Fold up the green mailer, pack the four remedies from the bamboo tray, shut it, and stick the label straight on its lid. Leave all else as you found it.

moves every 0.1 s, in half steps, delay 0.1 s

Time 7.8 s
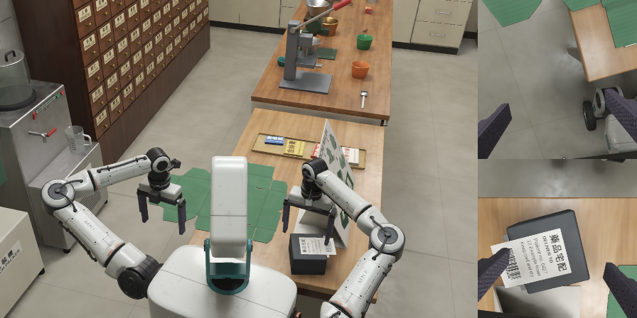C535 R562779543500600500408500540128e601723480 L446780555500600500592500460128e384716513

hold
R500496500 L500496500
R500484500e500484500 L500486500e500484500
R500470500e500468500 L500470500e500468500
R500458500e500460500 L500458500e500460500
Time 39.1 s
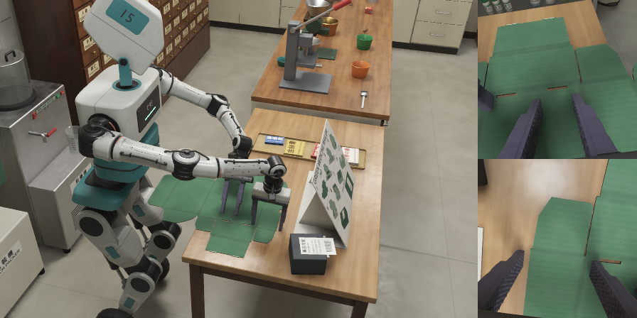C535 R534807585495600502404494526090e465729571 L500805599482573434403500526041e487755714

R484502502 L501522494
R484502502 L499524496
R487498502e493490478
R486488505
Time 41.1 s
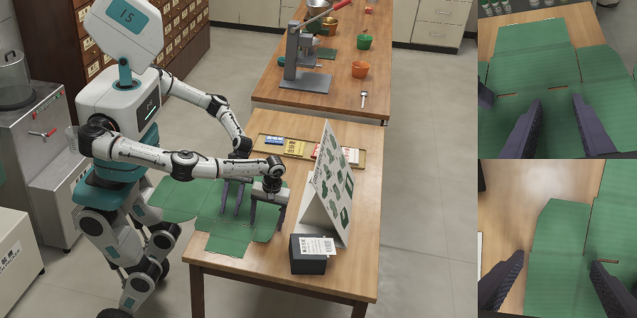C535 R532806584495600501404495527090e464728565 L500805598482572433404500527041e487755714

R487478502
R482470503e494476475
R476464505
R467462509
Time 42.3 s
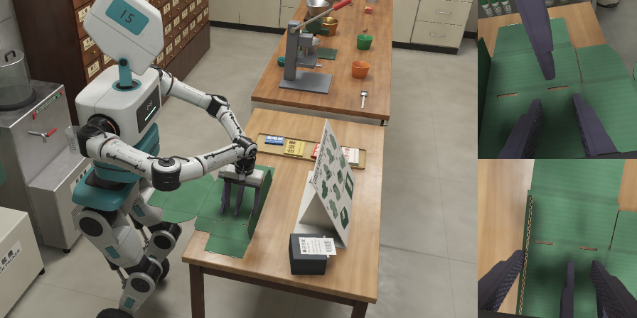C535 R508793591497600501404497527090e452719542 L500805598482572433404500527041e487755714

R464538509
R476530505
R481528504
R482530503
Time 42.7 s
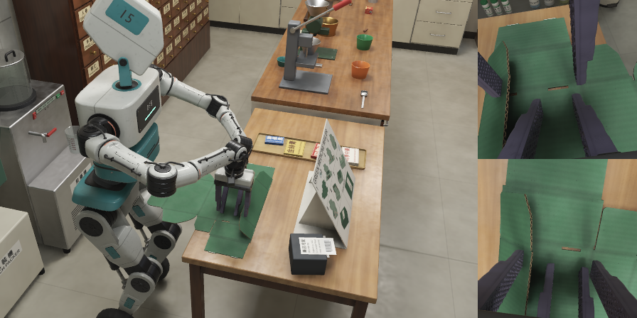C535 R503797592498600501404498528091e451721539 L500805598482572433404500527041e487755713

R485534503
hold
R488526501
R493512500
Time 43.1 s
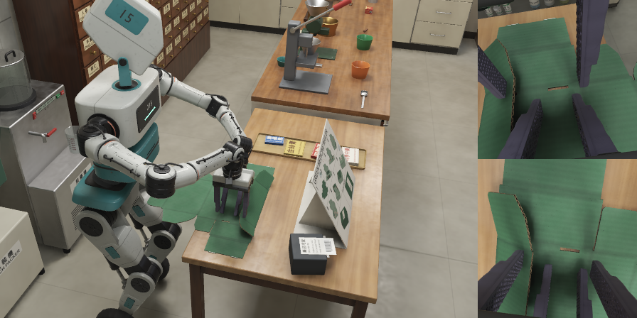C535 R502798593500600500404500528091e450721539 L500805598482572433404500527041e487755713

R500496500
R514482495
R526470491
R538470487
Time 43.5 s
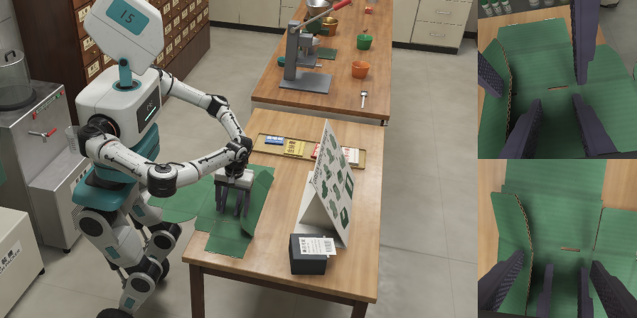C535 R503796592497600501404496527090e451721540 L500805598482572433404500527041e487755714

R548474487
R551484485
R547492486
R531498492e513490518
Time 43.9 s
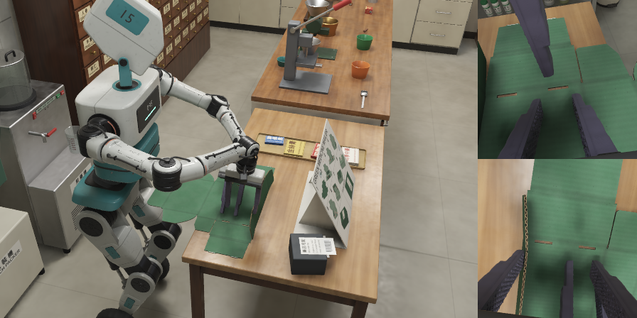C535 R512790589494600502404494527090e455719545 L500805598482572433404500527041e487755714

Re505492506
hold
hold
hold
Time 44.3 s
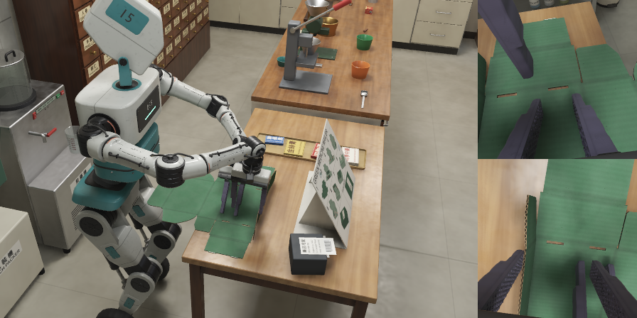C535 R516790589495600502404494527090e456718547 L500805598482572433404500527041e487755714

hold
hold
R503504498
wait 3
R502478499 L502512499504500499500
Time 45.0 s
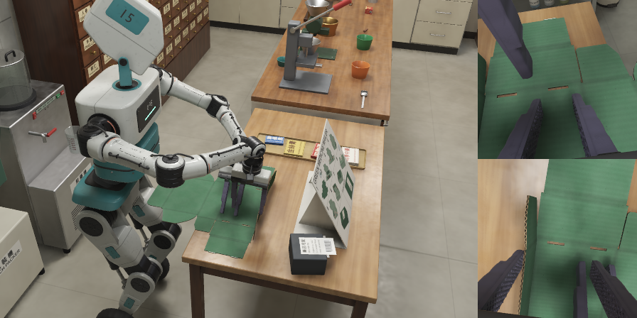C535 R516790588495600501404495527090e456718548 L500805598482572433404500527041e487755714

R497456500500494500500 L502496503504502499500
R470464502502466499500 L509470519503504500500
R441486508502436496500 L518440534502506499519
R429500505504422495500e463496450 L521430542503510498500
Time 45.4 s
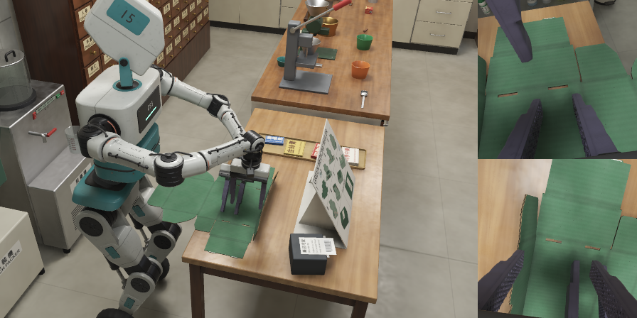C535 R514784589495600501401495516090e455715545 L501802600480573435404500528041e488754714

R430510499504420495500e463502453 L521432542506512498539
R431520494502420496500e461510454 L531438539506514498500
R433526490503422498500e460514455 L544446533506514498524
R436530490505422496500e457514457 L559462519506514498500
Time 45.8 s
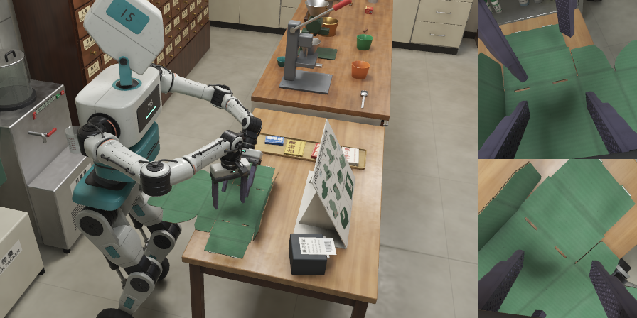C535 R498785589499600501410500456090e446716534 L506787609477576439407501536080e491744718

R436534487502422496500e456514460 L574480506504514499500
R442538488502422496500 L582488497504510499500
R451546494503426498500 L576492496503506498500
R464558499503450498500 L547496500
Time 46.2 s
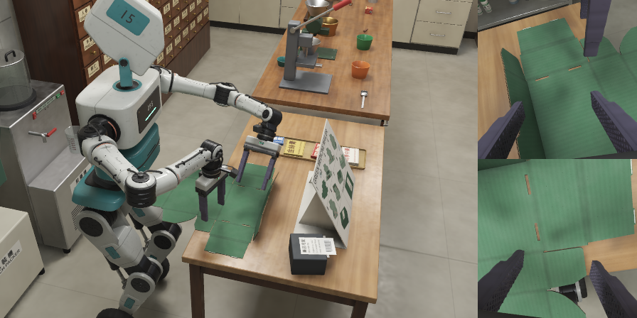C535 R483794586502600504457504410090e435721524 L524781611471578445411499546090e495736703

R477562502502480499500 L516502501502500499500
R488540504500494500500 L503502500
L499502498
hold
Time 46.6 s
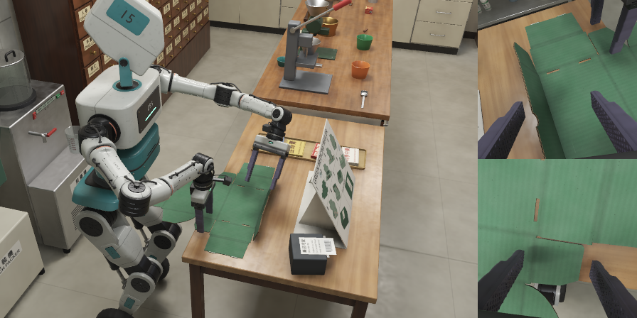C535 R478804587502600505473505404090e433725523 L528780611471579446412500547090e495735701

R500500497 L500502500
hold
hold
R498500501
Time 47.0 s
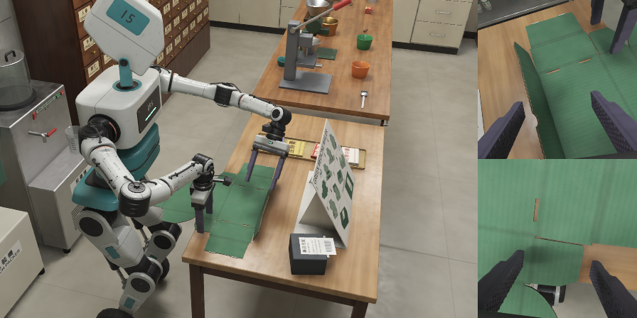C535 R478804586502600505473505404090e433725523 L527780611471579446411500547090e495735701

R498498501
hold
hold
hold
R500502500 L485538476e495514489
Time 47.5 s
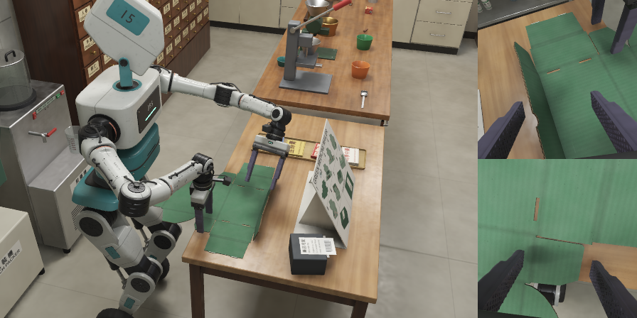C535 R478804586502600505473505404090e433725523 L527780611471579446411500547090e495735701

R501504502 L469574451e490530473
L465588442e484540465
R500502500 L464588447e483540463
L470574455
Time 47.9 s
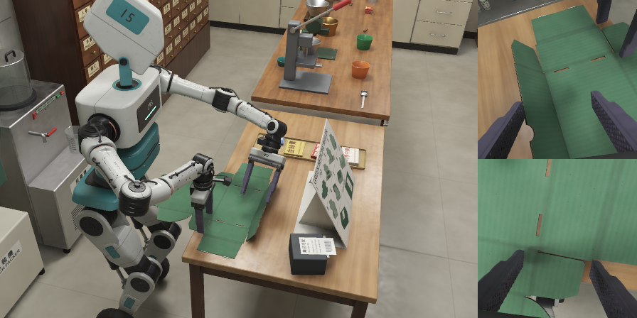C535 R478804587502600505473505404090e433725524 L521796601471579446412500547090e492743694

R500500500 L478548467499500498500
R501510502 L489532481496500495500
R501520504 L497522492497500492500
R502514513 L500518497497500492500
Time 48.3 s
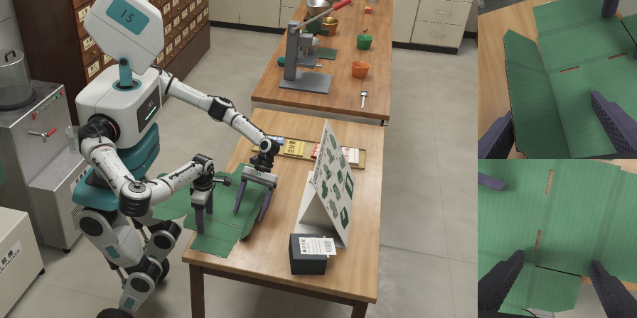C535 R479805586502600505473505404090e433725524 L517805595472578445412501547091e490746691

R505506521 L502522496497498492500
R505504521 L502524496
R504500512
R504492505
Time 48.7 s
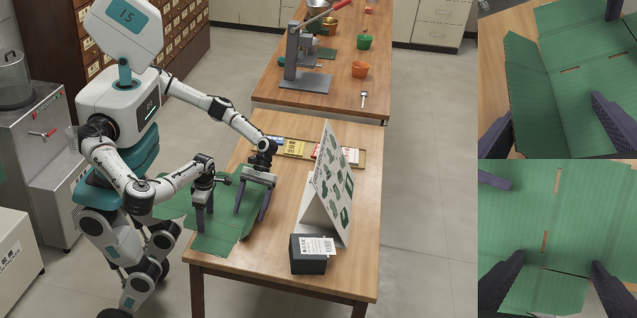C535 R479806590502600504473504404090e436726526 L517804595474578443412504547091e490747692

R504482502
R504472505
R504466509
R507462517
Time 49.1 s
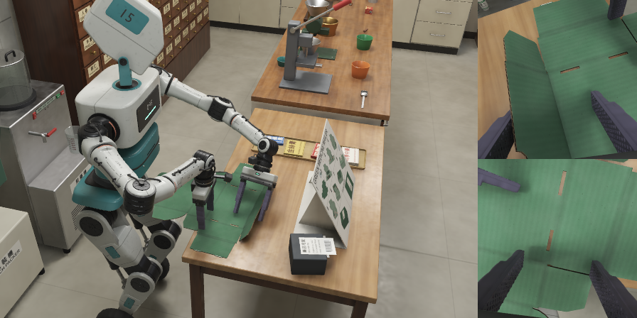C535 R479801591502600505473505404090e437724526 L517805595473578444412504547091e490747692

R509460526
R513462538e531478525
R514468547e537476530
R519480556503500500500
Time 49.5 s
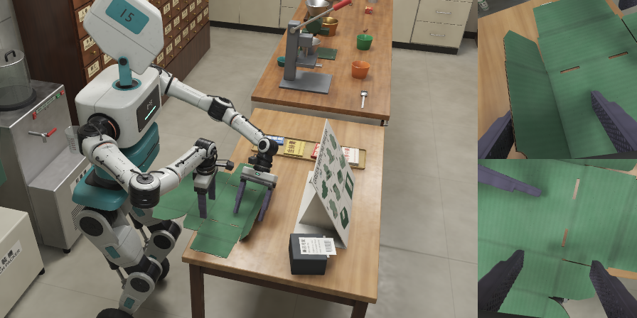C535 R481792598502600505473505404090e443719531 L517805595473578444412504547091e490747692

R519490560506500501500
R519498560516500495500
R517510557527500493500
R515526541531500492500
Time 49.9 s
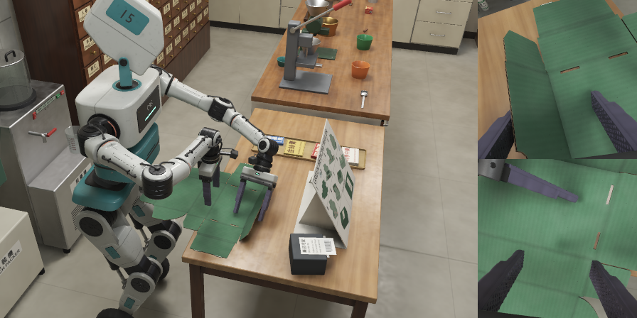C535 R485791610503599510473511404090e448720536 L517805595473578444412504547091e490747692

R511538529531500492500
R506538515530500490500
R502532503526500491500
R502524499516500495500
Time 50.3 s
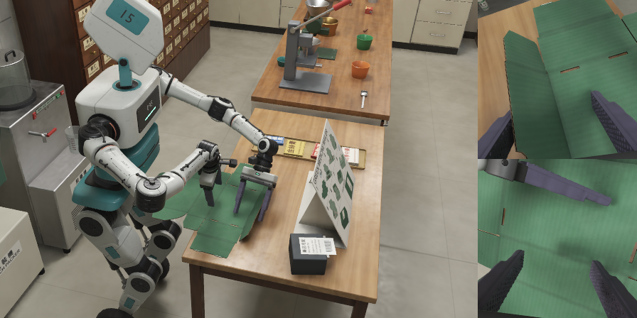C535 R487798617510593535475536410090e439731529 L517805595473578444412504547091e490747692

R498514497506500501460
R478498477494500509460
R451486454488500514460
R431482456487500517460
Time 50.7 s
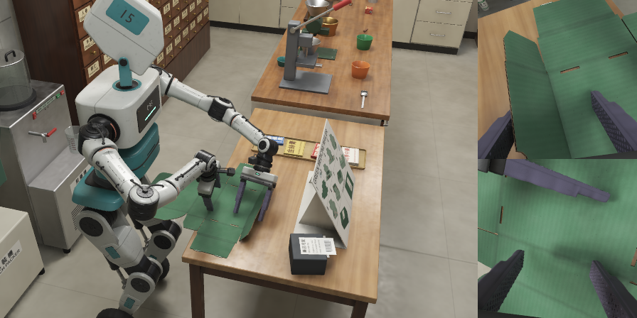C535 R484800615509592537474538411084e437732528 L517805595473578444412504547091e490747692

R424484467487498519460e485474486
R436494460486498518460e487478489
R453506450485498516476e487484489
R474510454488498514500 L502524496500498493500
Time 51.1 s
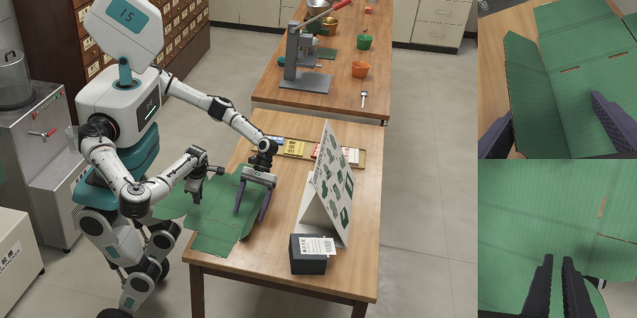C535 R468797605496596526471524407000e432726523 L517805595473578443412504547091e490747692

R494508468492498513500
R501506482
hold
hold
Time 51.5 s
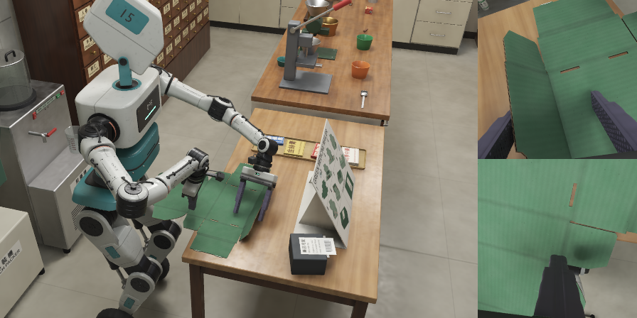C535 R466798599489597522470517406000e431726522 L517804595473578444412504547091e490747692

hold
hold
hold
R503502500
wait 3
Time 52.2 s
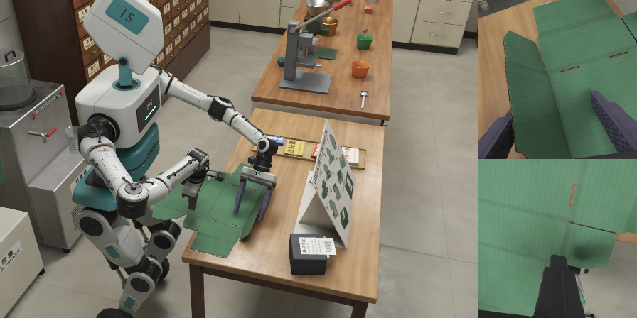C535 R466798599489597521470517406000e432726523 L517804595474578444412504547091e490747692

R483468490495500496540
R470438482491502494540
R496446464490504493540
R529472449490504493540
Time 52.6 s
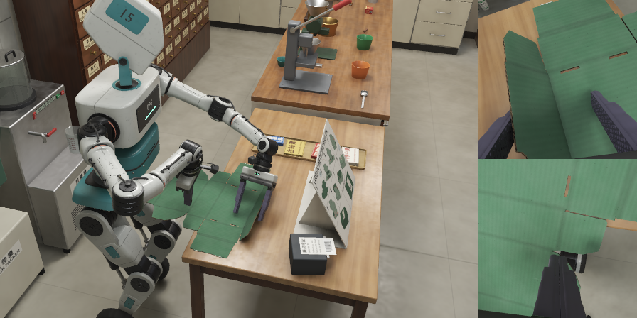C535 R463789595494598516470514406021e428721520 L517804595474578444412504547091e490747692

R543512451488502494540
R542552462488502494540
R525578479490504493530
R508582494491502491500e509528509
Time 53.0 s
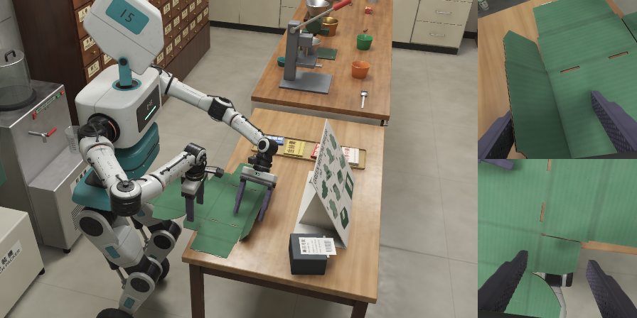C535 R471797587499600508468507406090e428724520 L517804595473578444412504547091e490747692

R502552499494502495500e506516505
R502518499e504502502
R502502499499500498500e499500498
R502500499
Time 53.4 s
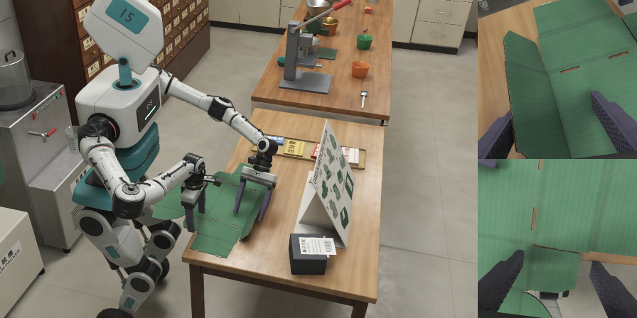C535 R471804587502600505467505406090e429725521 L517804595473578444412504547091e490747692

hold
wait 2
R502504499
R502506499
R503514500
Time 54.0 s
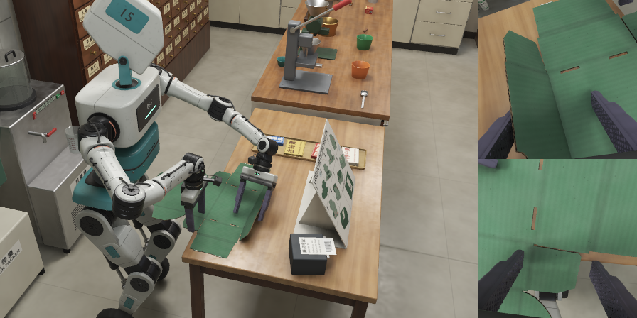C535 R471804587502600505467505406090e429726521 L517804595474578444412504547091e490746692

R502520503
R505516511
R509506519
R508500514
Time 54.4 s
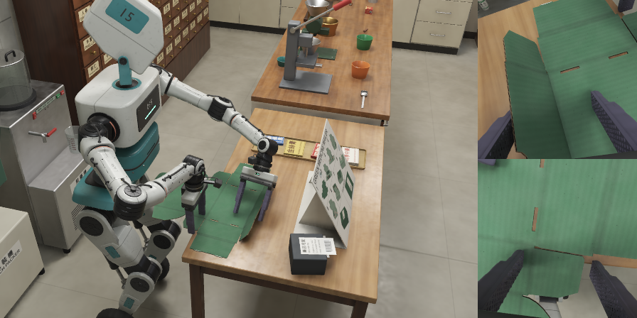C535 R471807589502600504467505406091e432727523 L517804595474578444412504547091e490746692

R504498505
R503490500
R502480503
R505472506
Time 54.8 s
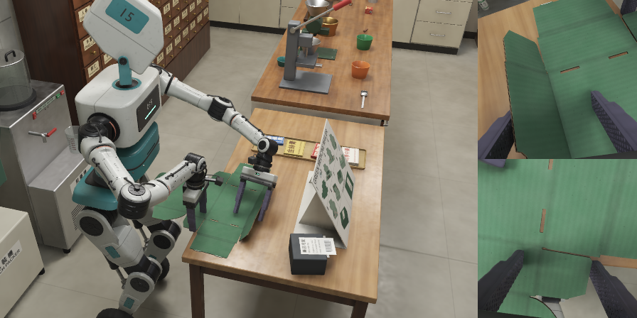C535 R472805590502600504467505406091e433727523 L517804595474578444412504547091e490746692

R505466511
R509462519
R511460529
R517464540e535480524
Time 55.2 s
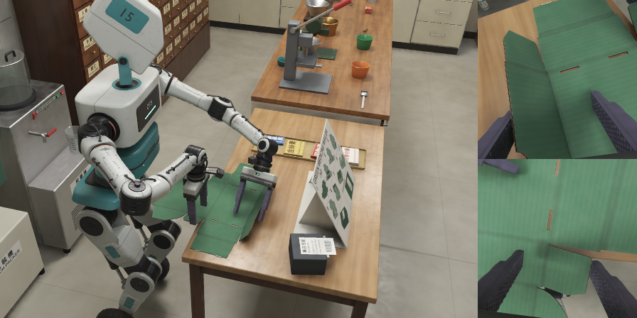C535 R473797593502600504467504406091e436723526 L517804595474578444412504547091e490746692

R519470550e542484534
R523480562504500499500e543492535
R524494567510500497500e537500537
R524508564520498493500
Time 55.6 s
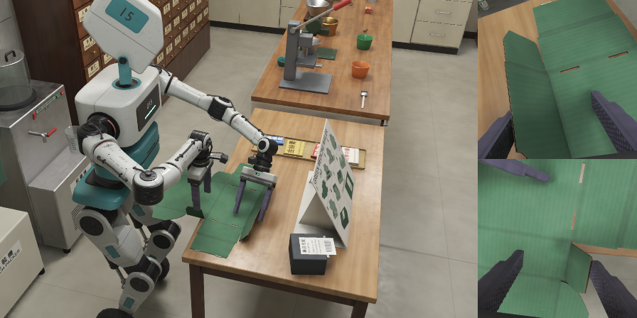C535 R476790602502600504467504406091e444720532 L517804595474578444412504547091e490747692

R521520556530498490500
R515538541533500491500
R511552525532500489500 L502526496
R508546514532500489500
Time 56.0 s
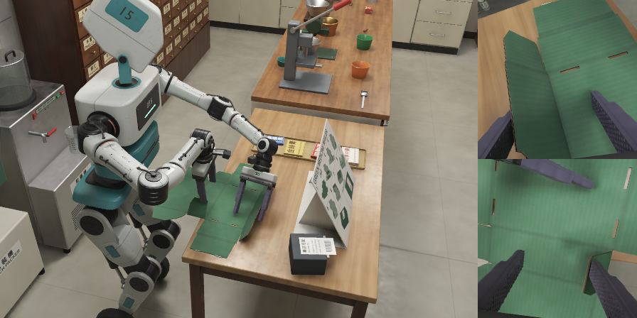C535 R481794616508597523468524408090e442728531 L517804595474578444412504547091e490746692

R504534505527500490500
R503524500518500494500
R498514497506500501460
R476500478496500508460
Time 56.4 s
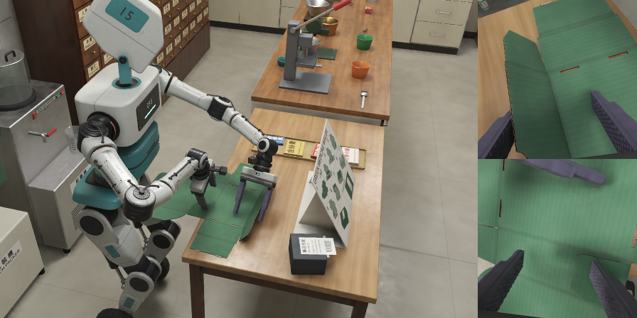C535 R481800617513591538471540413090e435733526 L517804595474578444412504547091e490746692

R447490457489500515460
R429482460489500518460
R423484472487500519460
R432494465486498518460
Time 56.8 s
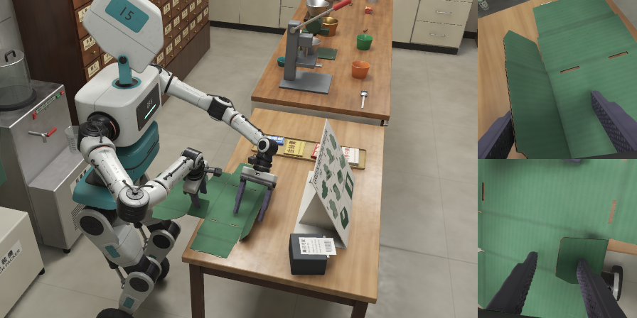C535 R471798611505594533467533411047e431730523 L517804595473578444412504547091e490746692

R450504452486498518474
R470516452489498518500
R490524460492498516500
R502524476
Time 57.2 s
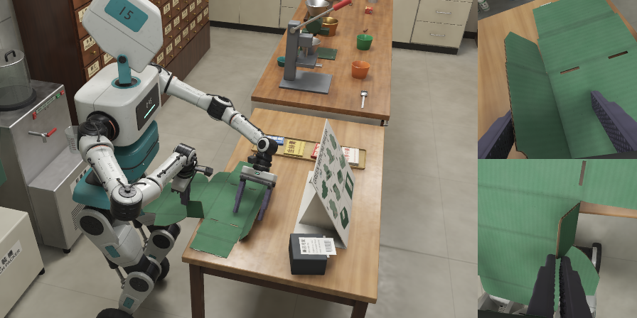C535 R458796602492597523466519408005e427727521 L517804595474578443412504547091e490746692

R510522490
hold
R511516505
R512516503502502499500 L499530496
